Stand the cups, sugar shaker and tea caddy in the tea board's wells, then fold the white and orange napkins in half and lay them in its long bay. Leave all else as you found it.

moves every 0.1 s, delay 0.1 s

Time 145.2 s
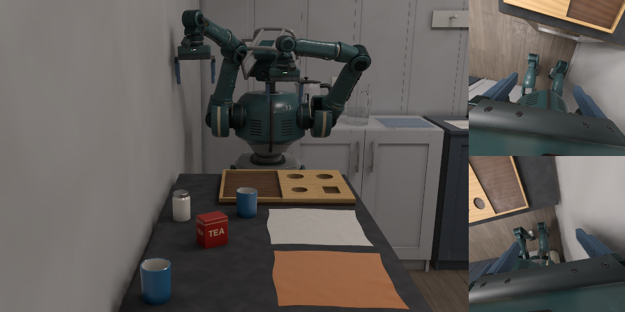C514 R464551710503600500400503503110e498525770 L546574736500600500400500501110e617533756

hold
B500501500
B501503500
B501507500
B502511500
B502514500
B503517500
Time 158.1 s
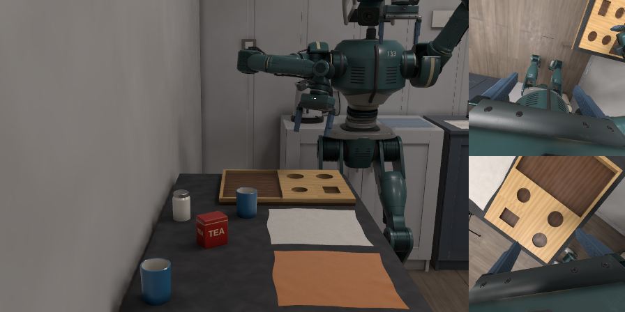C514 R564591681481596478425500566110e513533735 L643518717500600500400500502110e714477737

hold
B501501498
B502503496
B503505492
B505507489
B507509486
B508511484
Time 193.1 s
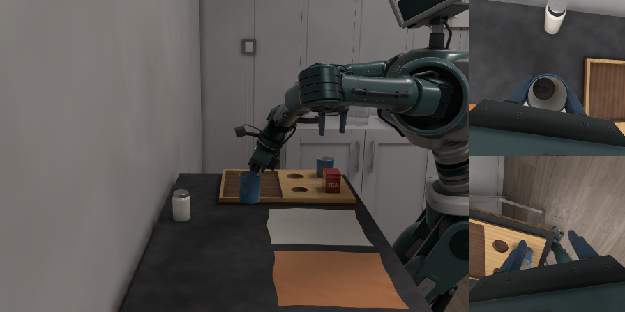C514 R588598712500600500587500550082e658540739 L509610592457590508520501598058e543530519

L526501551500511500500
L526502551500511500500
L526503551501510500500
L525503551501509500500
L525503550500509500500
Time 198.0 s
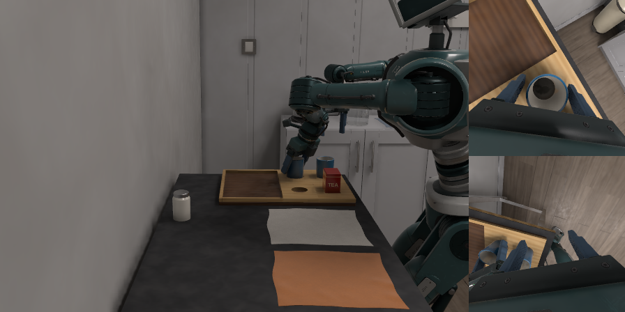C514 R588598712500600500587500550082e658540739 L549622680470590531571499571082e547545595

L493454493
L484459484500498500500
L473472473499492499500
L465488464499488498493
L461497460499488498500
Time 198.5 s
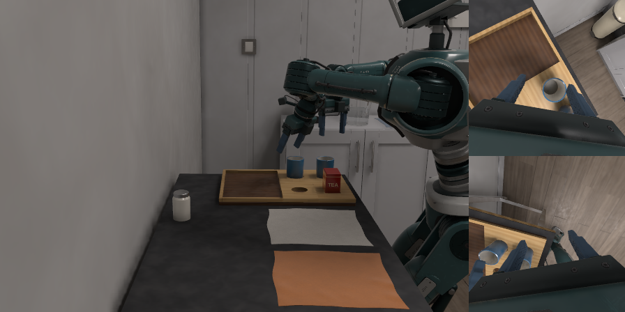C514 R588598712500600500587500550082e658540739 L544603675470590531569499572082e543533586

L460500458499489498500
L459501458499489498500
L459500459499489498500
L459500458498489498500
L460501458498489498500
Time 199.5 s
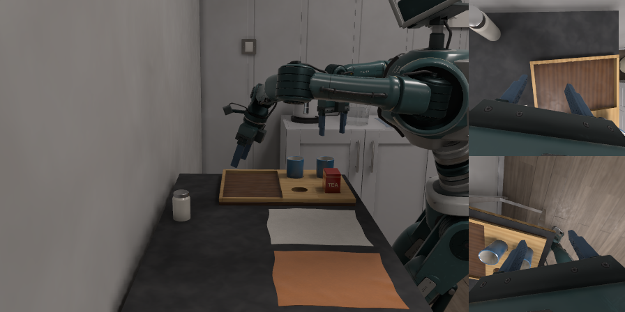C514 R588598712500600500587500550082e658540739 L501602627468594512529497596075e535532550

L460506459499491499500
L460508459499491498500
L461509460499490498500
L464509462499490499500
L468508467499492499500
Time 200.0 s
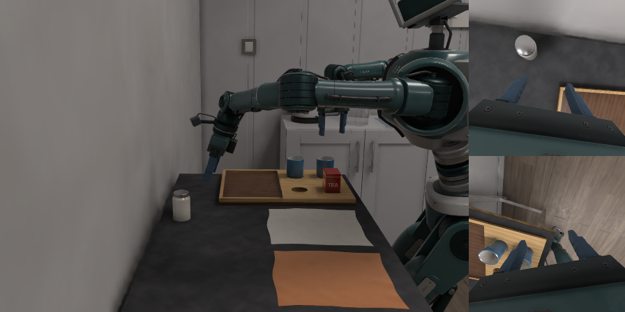C514 R588598712500600500587500550082e658540739 L480606605470595505511499599075e536536541

L474507474499493499500
L483505483500495500500
L492502492500498500500
hold
hold
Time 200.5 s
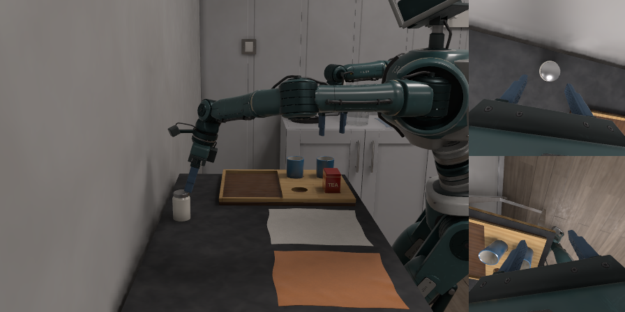C514 R588598712500600500587500550082e658540739 L469610593471596501501500600075e536539540

hold
hold
L495513503
L490526506499500501500
L487534505
L486533502
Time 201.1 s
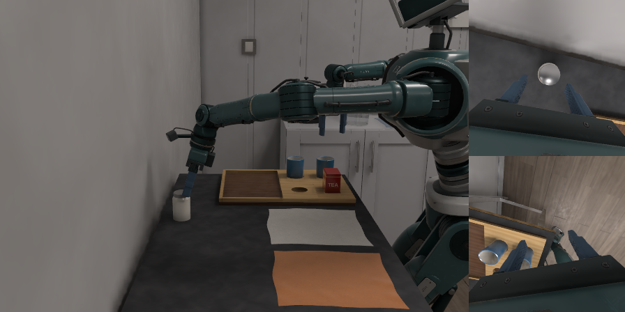C514 R588598712500600500587500550082e658540739 L468613593471596500501500600075e535543543

L488529500
L490524501
L494513501
L498504500
hold
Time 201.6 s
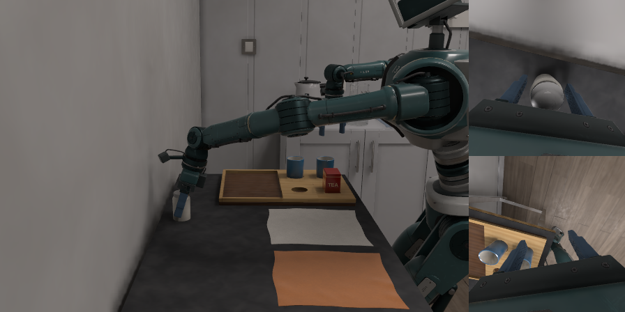C514 R588598712500600500587500550082e658540739 L461629594471596500501501600075e536552553

hold
L500500500500500500464
hold
hold
hold
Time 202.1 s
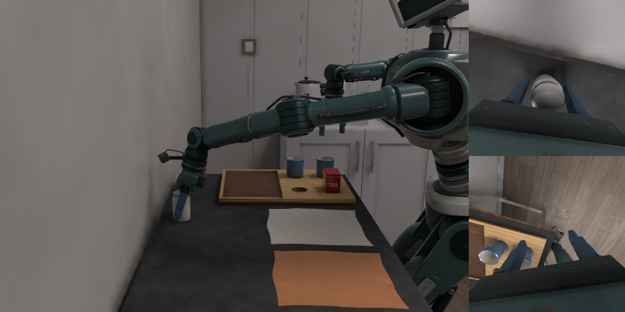C514 R588598712500600500587500550082e658540739 L461628594470596500501501600060e536552553

hold
hold
L502499502
L511494507
L523487512
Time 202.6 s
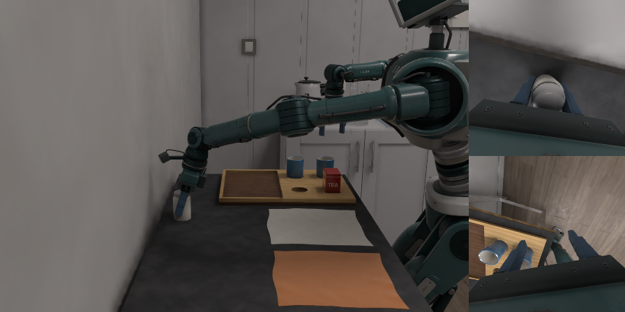C514 R588598712500600500587500550082e658540739 L462628595470596500501501600048e536552553

L534480516e498475482
L540478520e499474486
L544479522e499478491
L545481522e500483495
L546483523
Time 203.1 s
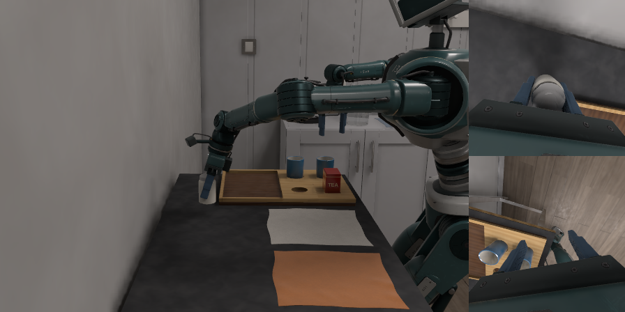C514 R588598712500600500587500550082e658540739 L481618605470595500501500600048e535541545

L546485524
L547489525
L548493525
L547498524
L547502525
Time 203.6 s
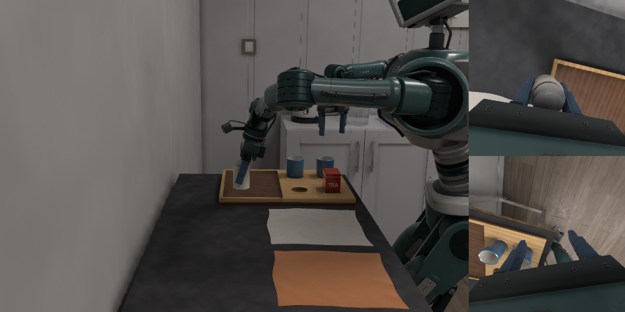C514 R588598712500600500587500550082e658540739 L503612617470595500501500600048e535535548

L547504525
L548506525
L547507524
L546508523
L544509522
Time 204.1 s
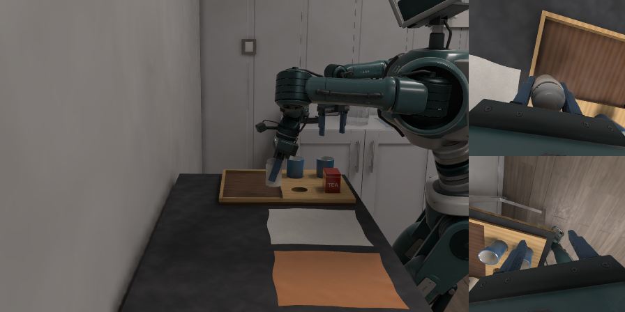C514 R588598712500600500587500550082e658540739 L528615631470595500501500600048e535536561

L539508520
L531506516
L524505512
L513503507
hold
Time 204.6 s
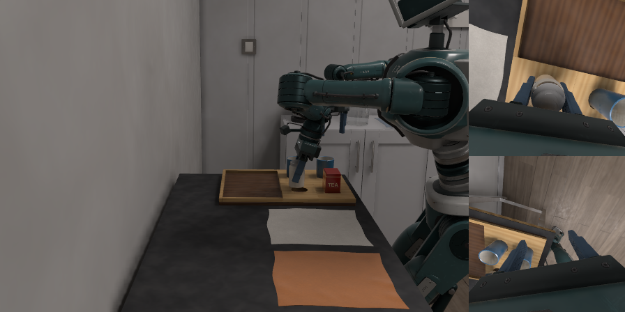C514 R588598712500600500587500550082e658540739 L547619641470595500501500600048e538540575

hold
hold
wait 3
L501500500
L502500499
L504501499499500500500
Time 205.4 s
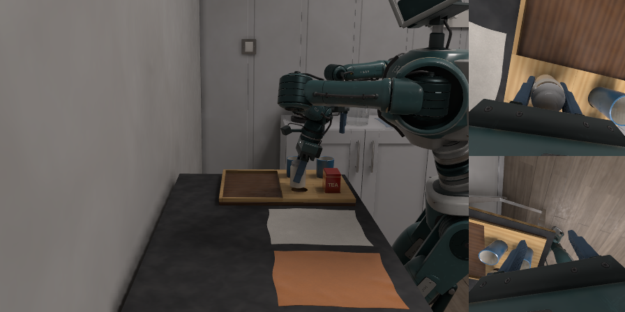C514 R588598712500600500587500550082e658540739 L548619641470595500501500600048e538540575

L504501499
L503502499
L501504499
L501505499
L500505500
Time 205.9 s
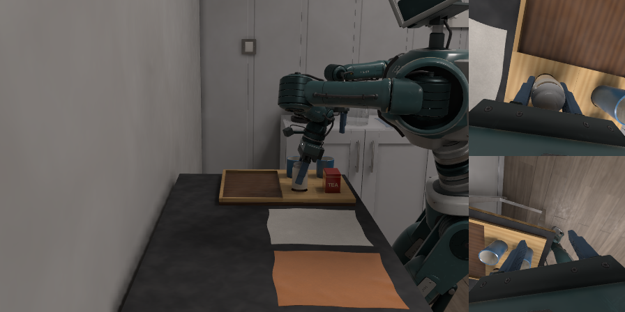C514 R588598712500600500587500550082e658540739 L549620641470595499501501600048e538541576

L500506500
L500506500
L500505500
L500505501
L500505500
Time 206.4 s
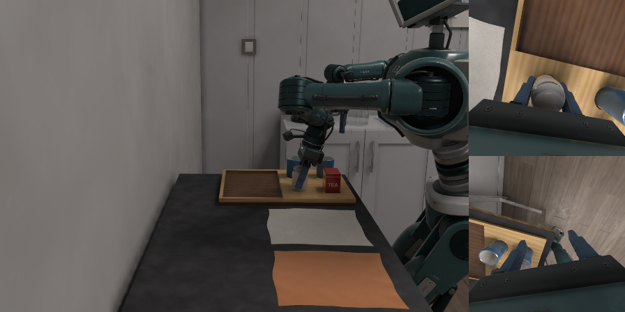C514 R588598712500600500587500550082e658540739 L549623641470596499501501600048e539543577

L500505500
L500505500
L500507500
L500500500
hold
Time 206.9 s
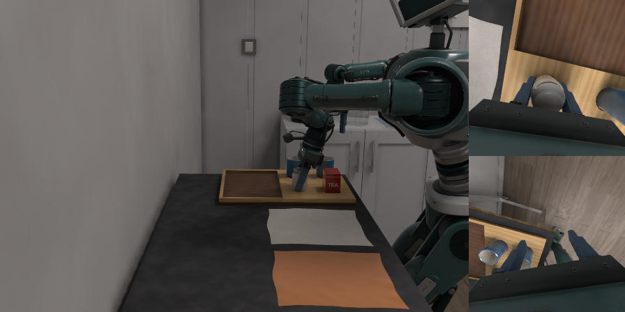C514 R588598712500600500587500550082e658540739 L549625641470595500501500600048e539544577

hold
hold
hold
hold
L500492500500500501500
L500485501501500501500
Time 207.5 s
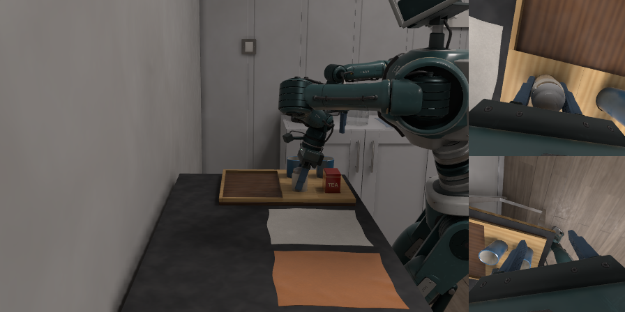C514 R588598712500600500587500550082e658540739 L549625641470595500501501600048e539544577

L499486502
hold
hold
L500500500
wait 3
L500500499
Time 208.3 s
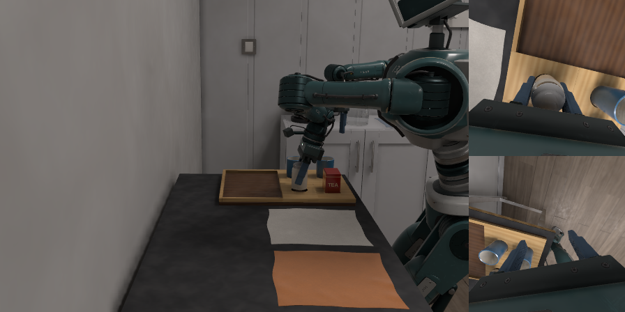C514 R588598712500600500587500550082e658540739 L549620641469595500501500600048e538541576

L500499498499500499500
L499500498
L499503499
L500505499
L500506500
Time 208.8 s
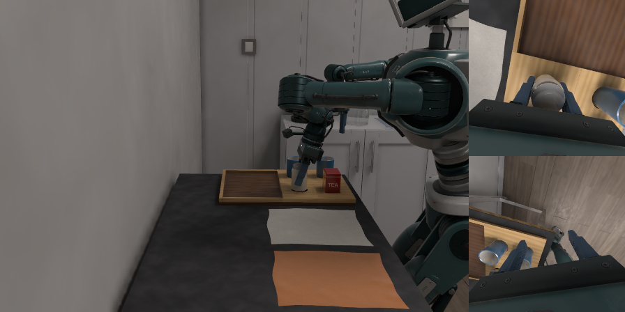C514 R588598712500600500587500550082e658540739 L549621641470595499501501600048e538542576

L500505500
L500506500
L500505500
L500505500
L500506500
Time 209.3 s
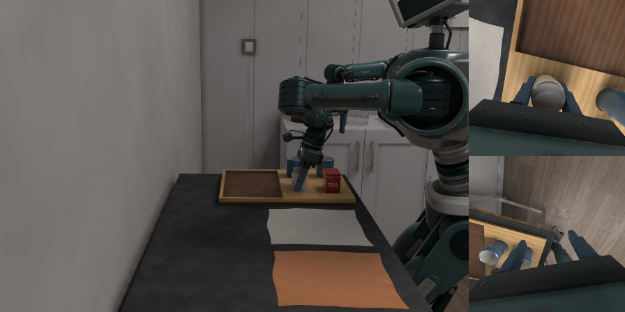C514 R588598712500600500587500550082e658540739 L549624641470595500501501600048e539543576

L500506500
L500500500
hold
hold
hold
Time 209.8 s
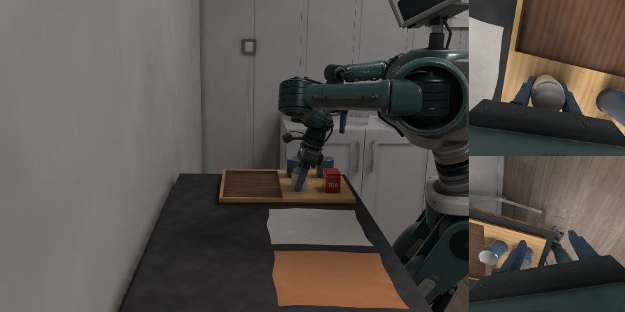C514 R588598712500600500587500550082e658540739 L549625641470595500501501600048e539544576

hold
hold
hold
L500501500
L500502500
L500503500
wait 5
L500502501
L501502501
L501503500
L501503499
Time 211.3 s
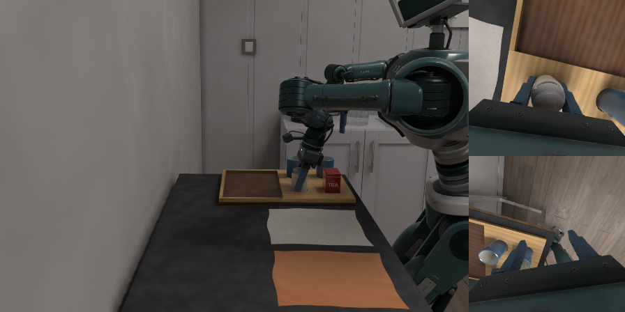C514 R588598712500600500587500550082e658540739 L549625641470595500501501600048e539544577

hold
L500502498
L499503498
hold
L499503499
L498503499
L497503500
L498503500
L498503501
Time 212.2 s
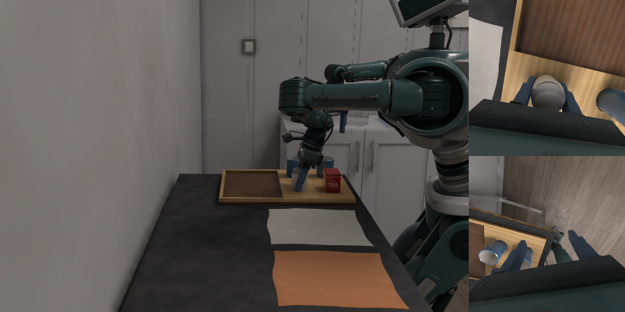C514 R588598712500600500587500550082e658540739 L549625641470596500501500600048e538544576

hold
L499503502
hold
L500502502
L501503501
L501503500
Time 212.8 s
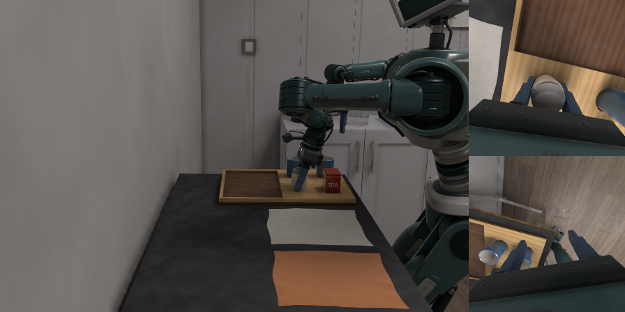C514 R588598712500600500587500550082e658540739 L549625641470595499501501600048e539544577

L502502499
L502502498
L502503497
L502503496
L501503496
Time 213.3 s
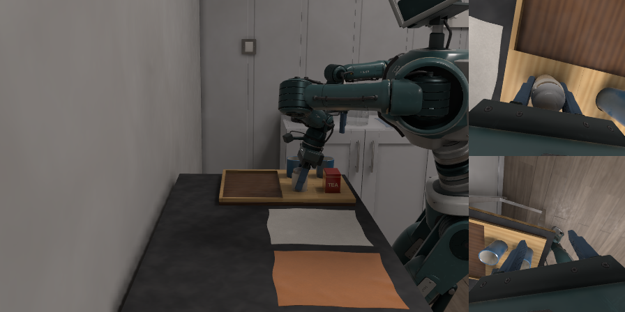C514 R588598712500600500587500550082e658540739 L549625641470595500501500600048e539544576

L499503496
L497503496
hold
L496503496
L494503495
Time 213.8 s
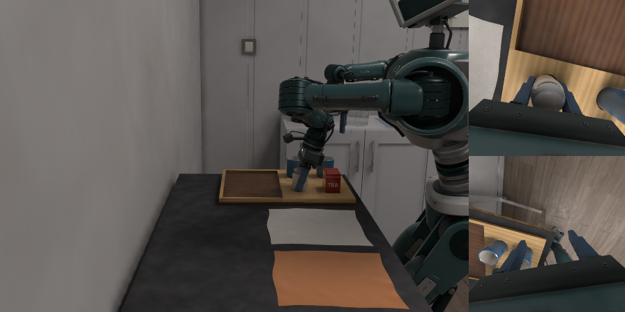C514 R588598712500600500587500550082e658540739 L549625641471596501501500600048e538544576

L493503495
L493504496
L494504497498499501500
L496504498
L497503499499498501500
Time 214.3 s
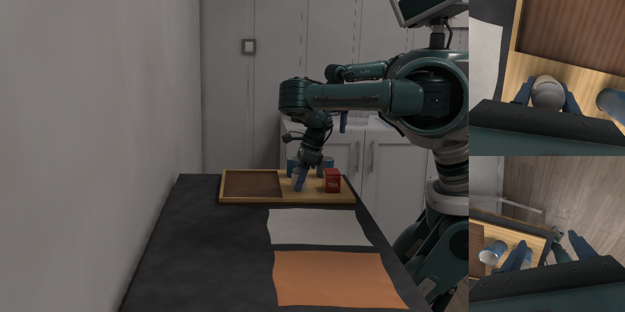C514 R588598712500600500587500550082e658540739 L549625641471596501501500600048e538544575

L498503500
L499504500499500500500
L500503500
L501503500500501500500
hold
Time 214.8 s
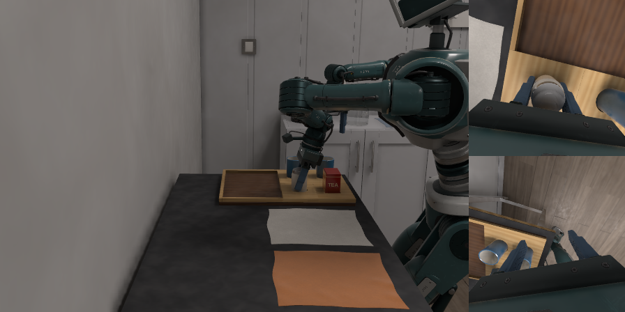C514 R588598712500600500587500550082e658540739 L549625641470596500500500600048e539544576

hold
L500503501
hold
L500503502
L500503503
L500502504
L500503503500499500500
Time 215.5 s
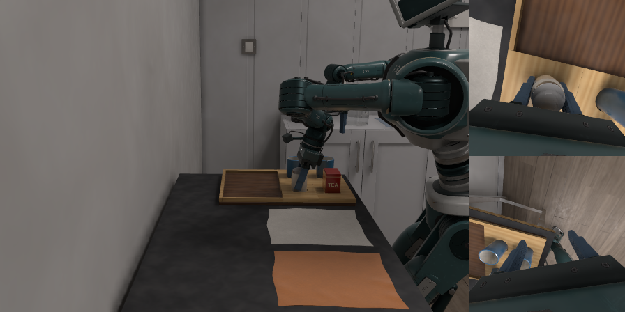C514 R588598712500600500587500550082e658540739 L549625641470595500501500600048e539544577

hold
L501502502
L501502503
L502502504
L503503504
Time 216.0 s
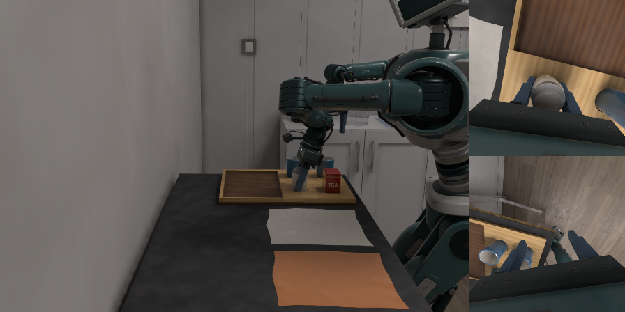C514 R588598712500600500587500550082e658540739 L549625641470595499500501600048e539544577

hold
L504502504
L500500501500500500500
hold
hold
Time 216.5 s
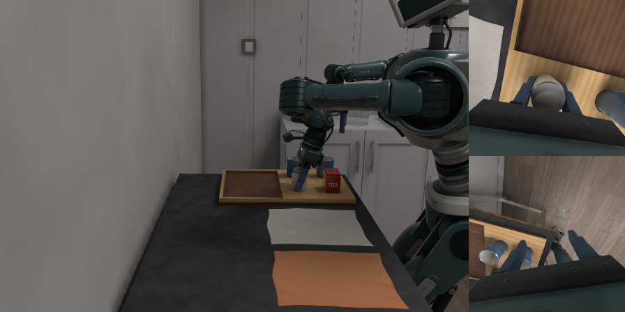C514 R588598712500600500587500550082e658540739 L549625641470595498499502600048e539544578

L500500501
hold
L500500501500500500523
hold
hold
hold
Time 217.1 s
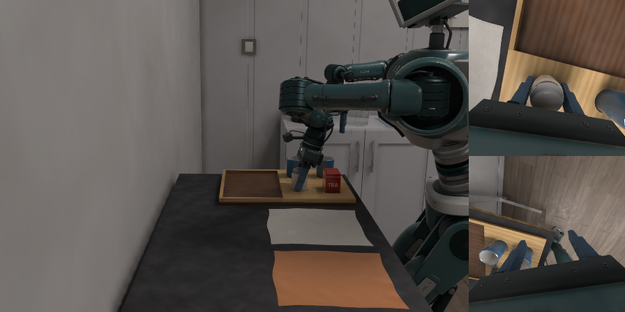C514 R588598712500600500587500550082e658540739 L549625642470595498499502600053e539544578

hold
hold
L500495500
L500481500
L500466499
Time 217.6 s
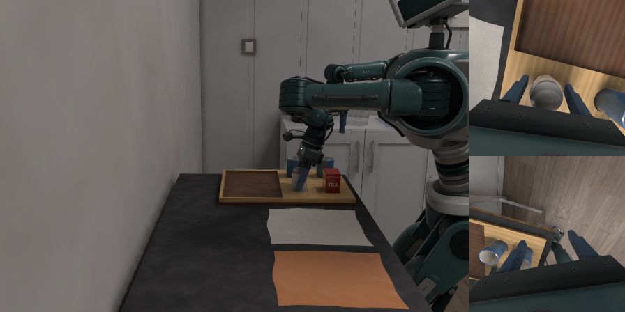C514 R588598712500600500587500550082e658540739 L549624642470595498499502600071e539543578

L500454496
L500454491500498500500
L500466484501494499500
L500479477502489498500
L500490473502485497500
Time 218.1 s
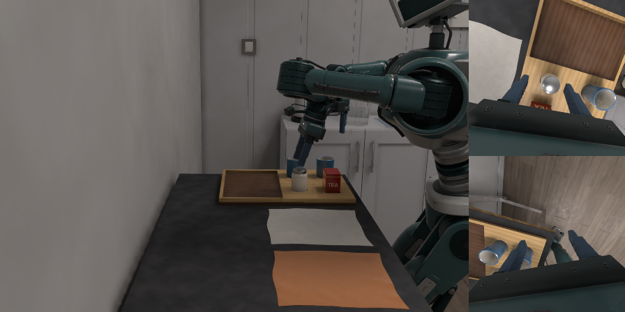C514 R588598712500600500587500550082e658540739 L549603637470596498494500600071e538532572

R498500494500501500466 L500496469502482497477
R494501481500503500500 L500500466502481497500
R488503466500505500500 L499500464503481497500
R484504455500507500500 L499501464503481497500
R482504449500507500500 L500501464503481497500
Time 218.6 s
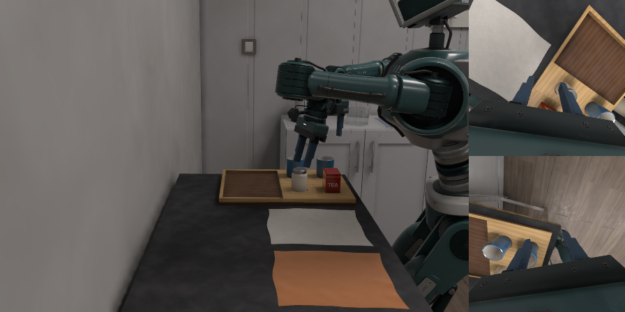C514 R585599702500600500589500545057e651539740 L549601619477597494461496592048e535531556

R482503446500507500500e442496496 L501502464503482496500
R482502445499508500500e440495491 L500502465503482496500
R482502446499508501500 L500504466502481497500
R482502446499508500500 L501505468502481497500
R482501447499509500500 L501506470502482497500
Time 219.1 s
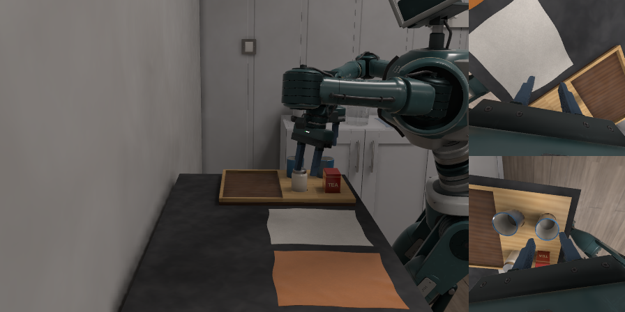C514 R576600673501600500595499532048e621538736 L550602601485599493432495573048e537533535

R482501446500510500500 L501507469503482497500
R483501446500509500500e447499466 L501509468503482497500
R483502446499509500500e451500461 L501513464503482497500
R483504448499510501500e457503459 L501519459502482497500
R483509448499510501500e461506456 L502524455502482497500
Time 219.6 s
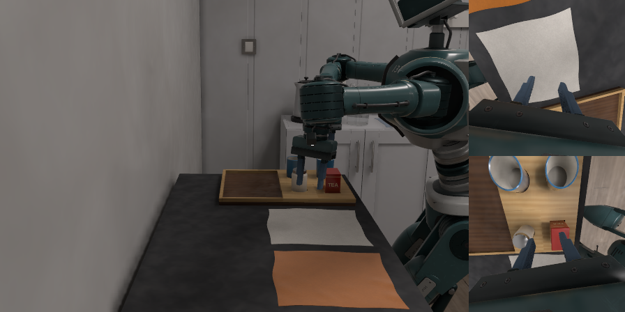C514 R568601647502600500599498517048e592538718 L551606585492600494413496549048e545537515

R483516449499510500500 L503527455503482497500
R484522451499509500500 L504528457503482497500
R485529456500506500500 L504529462503483497500
R487535461500504500500 L503528467502484497500
R488537468499503501500 L502523474502487498500
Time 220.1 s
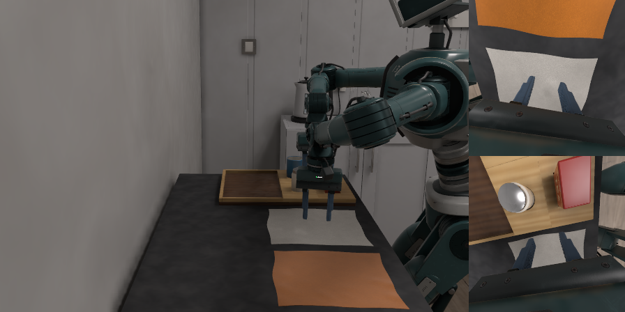C514 R560612619502600500600498500048e575544693 L553622560499600498401500515048e564544492

R491535475499503501500 L502515483501492499500
R494528484 L501506492500496500500
R496519491500501500500 L500501498500499500500
R498509497
hold
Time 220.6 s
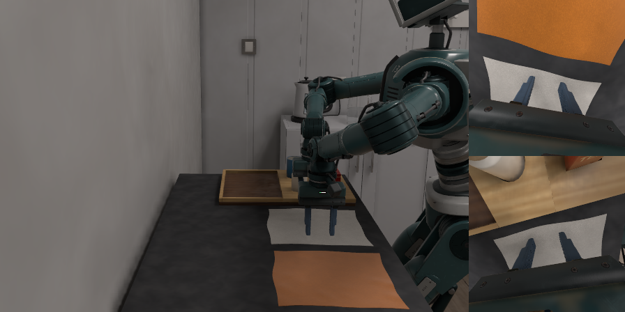C514 R556627609502600500600498496048e572554680 L554627554501600500400501504048e572545487

hold
hold
hold
R500502501 L500502500
R501507503500501501500 L501507501
R502511504 L502511500
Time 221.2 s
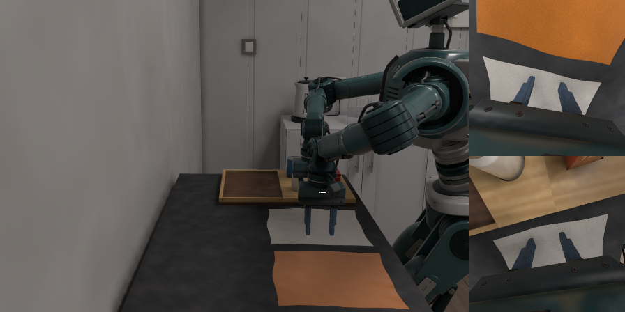C514 R556627609502600500600498496048e572555680 L554627554501600500400501504048e571545487

R502512502 L501512500
R501511500 L500510500
R500507500 L500507500
R500504500 L501504500
R500504500499500500500 L501504500
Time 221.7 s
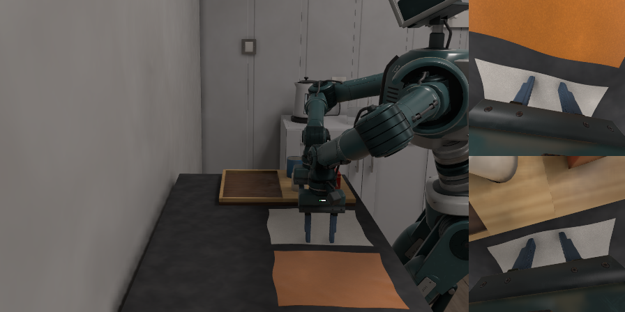C514 R557632610501600500600499495048e572557680 L554632554501600499400501504048e570546488

hold
R500504500
hold
hold
R500504500500500500490 L501503500500500499490
R500503500500500500490 L501503500500500499490
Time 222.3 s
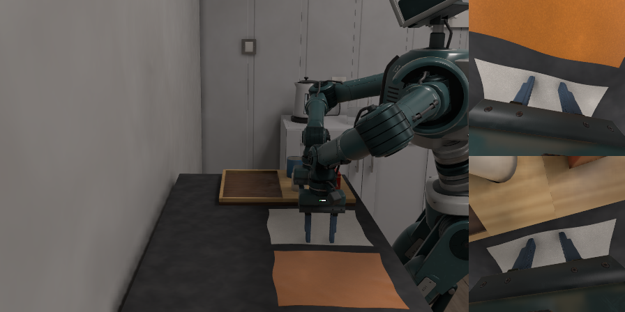C514 R557633610501600499600499495048e573558681 L554632554501600499400501504047e570546488

R499503500500500500490 L500503500500500500490
R499503500500500500490 L501503499500500500490
R500503500500500500490 L501503499500500499490
R500503501500500500490 L500503499500500499490
R500503501500500500490 L500502499500500500490
